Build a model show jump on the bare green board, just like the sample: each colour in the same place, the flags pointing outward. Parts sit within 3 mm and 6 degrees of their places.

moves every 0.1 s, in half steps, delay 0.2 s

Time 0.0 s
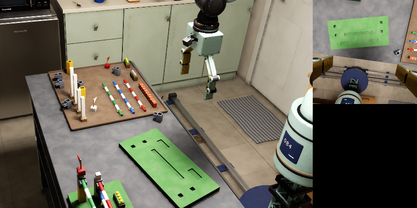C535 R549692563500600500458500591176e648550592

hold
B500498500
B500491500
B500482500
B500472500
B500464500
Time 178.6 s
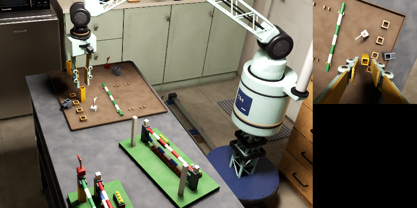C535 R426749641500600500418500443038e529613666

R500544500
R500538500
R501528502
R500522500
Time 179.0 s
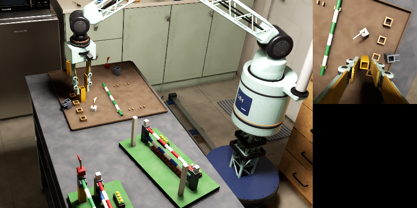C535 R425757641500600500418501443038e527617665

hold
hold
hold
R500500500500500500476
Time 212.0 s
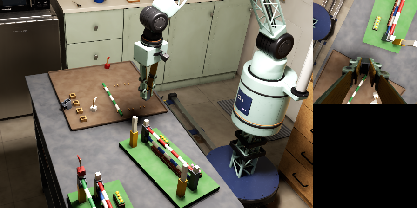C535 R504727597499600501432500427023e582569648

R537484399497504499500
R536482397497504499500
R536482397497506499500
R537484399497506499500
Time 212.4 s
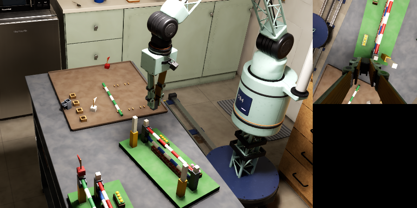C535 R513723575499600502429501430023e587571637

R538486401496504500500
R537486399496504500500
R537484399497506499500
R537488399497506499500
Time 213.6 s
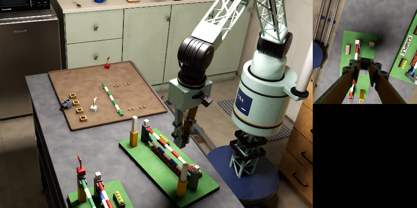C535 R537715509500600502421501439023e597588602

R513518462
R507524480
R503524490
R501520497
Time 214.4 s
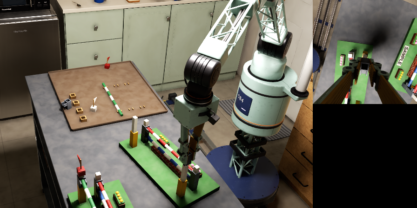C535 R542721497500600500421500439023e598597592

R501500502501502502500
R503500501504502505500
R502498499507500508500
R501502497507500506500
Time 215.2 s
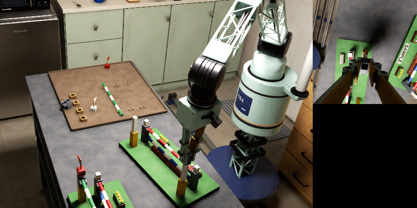C535 R542722497497600504420500440023e600598590

R500510500
R500508500
R500508500
R500508500
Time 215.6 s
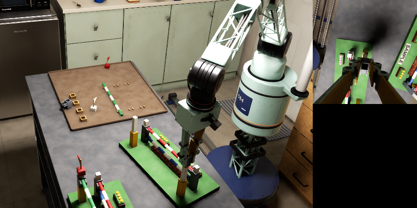C535 R542725497497600504420500440023e599598589

R500508500
hold
R500502500
hold
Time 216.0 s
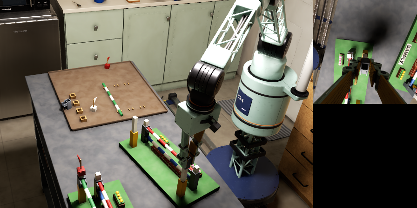C535 R542726497497600504420500440023e599599589

hold
R501514502
R500530500
R500548500
R500554500
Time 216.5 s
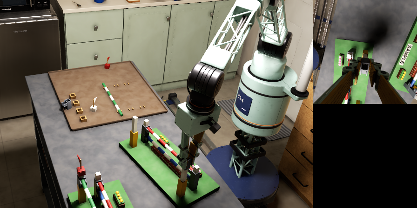C535 R542730497497600504420500440023e599600588

R500552500
R500542500
R500528500
R500518500500500500514
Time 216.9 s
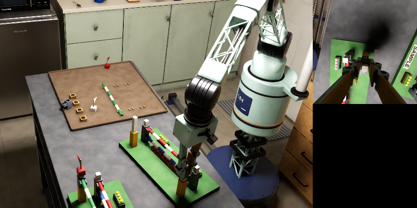C535 R542741497497600505420500440023e597604585

R500508500500500500510
R500502500
hold
hold
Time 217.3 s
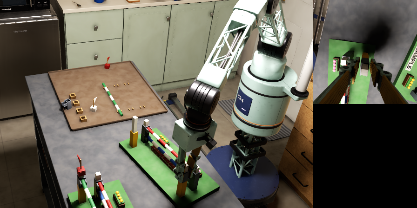C535 R542743497497600504420500440033e597605585

hold
R500484500
R500464500
R501442502
R500434500
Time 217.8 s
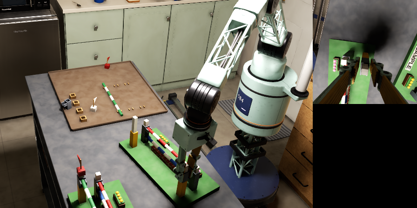C535 R542742497497600504420500440033e597605585

R500434500
R498444501
R490456508
R480464519502502499505
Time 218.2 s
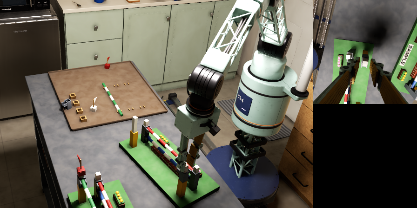C535 R542728497496600504420499440033e599599589

R461474537502504499500
R445480552500508500500
R434484565499514498500
R426486573500518500500
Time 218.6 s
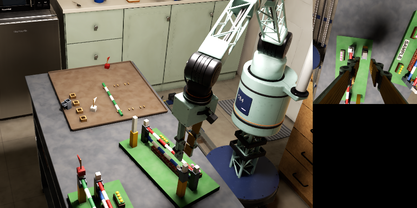C535 R537720501496600504419500441036e598596593

R420494575500522500500
R423496576498524501500
R421500577500524500500
R423498576501524502500
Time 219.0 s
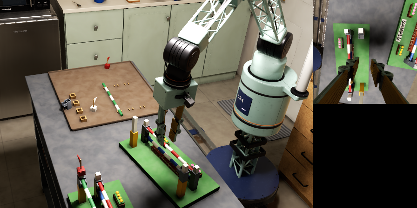C535 R521717517497600503412499452038e590592603

R421502572501524502500
R425502575501524502500
R423506576501524502500
R422506574501524502500
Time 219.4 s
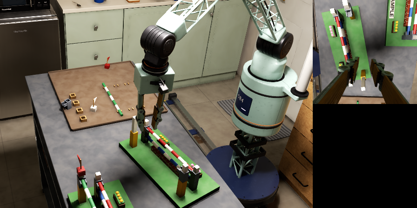C535 R504717534498600503405499469038e581590612

R422504574501524502500
R422506574501524502500
R422506574499524503500
R422508574499524503500
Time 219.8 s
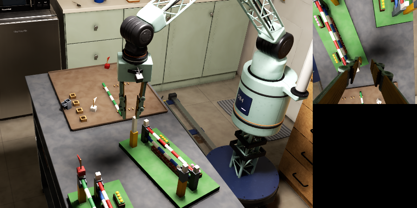C535 R487718551499600502401499488038e571591621

R423508576501524502500
R423510576501524502500
R424512574501524502500
R425512575501524502500
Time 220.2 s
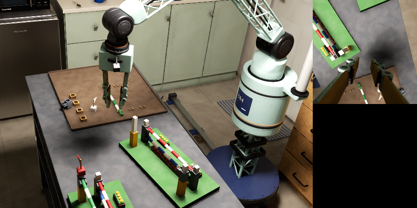C535 R470720567499600501400499507038e561594629

R422516574501524502500
R422518574501524502500
R424520574501522502500
R424522574499524503500
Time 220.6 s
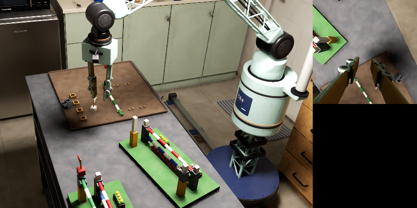C535 R451723586500600501404500527038e548602639

R423526572500524504500
R426530573501524502500
R427536570501524502500
R429544569499524503500
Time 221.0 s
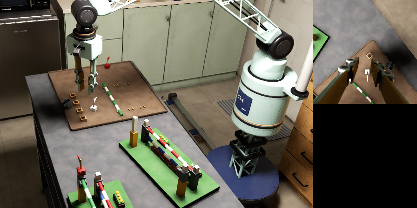C535 R436727600500600500409500542038e539609645

R435550565499522503500
R438558559501520504500
R450564546501516504500
R464564534501510504500
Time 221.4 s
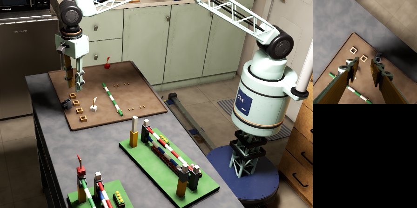C535 R421736616502600500419502558038e527622653

R478556520500506504500
R487548510
R495534504
R498522501
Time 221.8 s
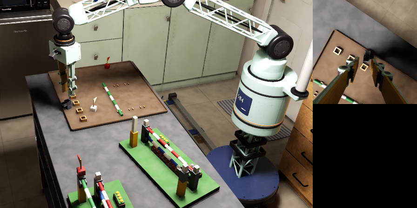C535 R412750624501600500424501565038e520633657

R502510499501500502500
hold
hold
hold
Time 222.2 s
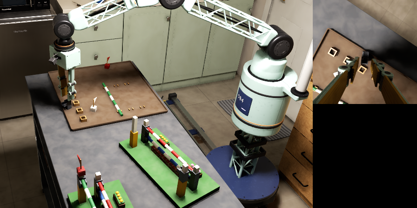C535 R411755625500600500425500566038e519635657

R499510498
R499522498
R497530499
R500530500
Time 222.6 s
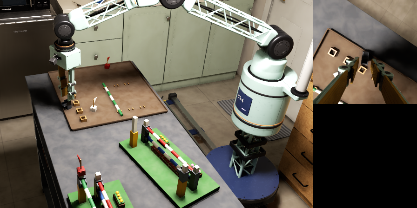C535 R411756625500600500425500566038e519635657

R500526500
R499520498
R499510498
R500502500
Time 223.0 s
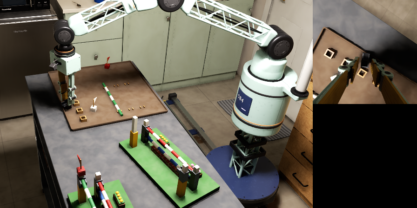C535 R411762625500600500425500566038e518638656

hold
R501500502500500500476
hold
R500500500
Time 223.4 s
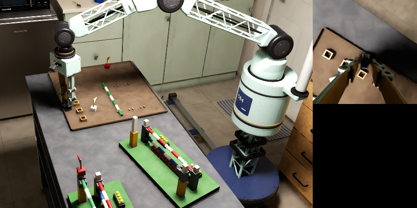C535 R411763624500600500425500566038e518639656

hold
hold
hold
hold
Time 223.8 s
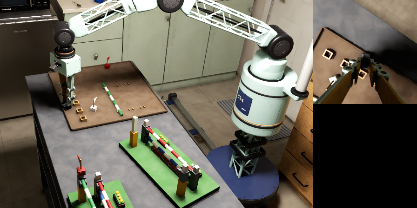C535 R411764624500600500425500566023e518639656

hold
R500482500
R500466500
R500454500
R500456500
R507460495
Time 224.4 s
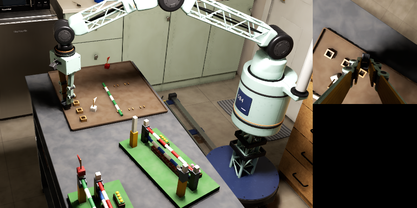C535 R411760624500600500425500566023e518637656

R513464488501498497500
R528466478502492499500
R545464467500484500500
R558458457500476500500
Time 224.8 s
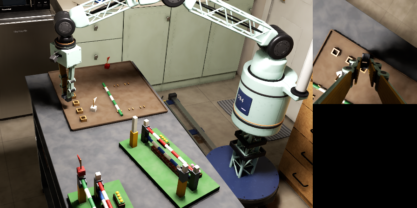C535 R413751623500600500424500565023e521632656

R562456451501470497500
R565458448501466497500
R569458446500464496500
R569458446500462496500
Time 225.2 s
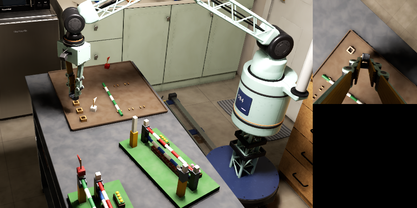C535 R424742614499600500414499551023e530618652

R569460446500462496500
R572460448500464496500
R571460446499464498500
R569462446499464498500
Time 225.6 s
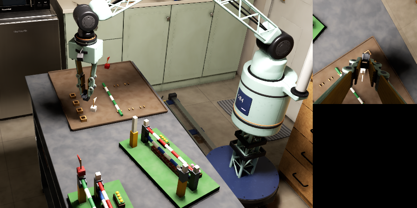C535 R439733603499600500403499524023e541606646

R571462446500462496500
R570464444500462496500
R571466446500464496500
R571464446500464496500
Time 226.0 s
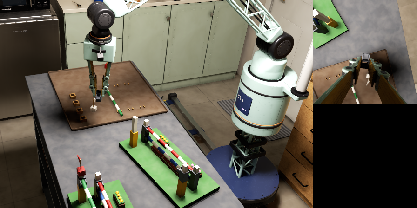C535 R455725591499600500400499496023e553595641

R570466444499464498500
R572468443499464498500
R573472445499464496500
R567476447500466496500
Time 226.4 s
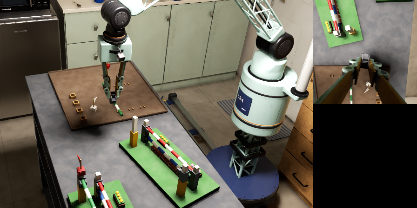C535 R473716577499600500406499465023e567586635

R562482451501470497500
R556492456499478498500
R546502464499488498500
R530516477499494496500
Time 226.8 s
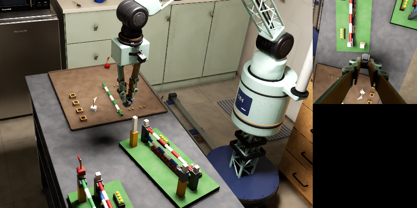C535 R486712567499600501417500445023e574582632

R516526487
R507526495
R502520499
R500510500
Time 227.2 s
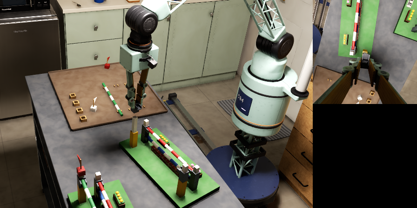C535 R493715561500600501420500440023e576582629

hold
R500500500
hold
hold
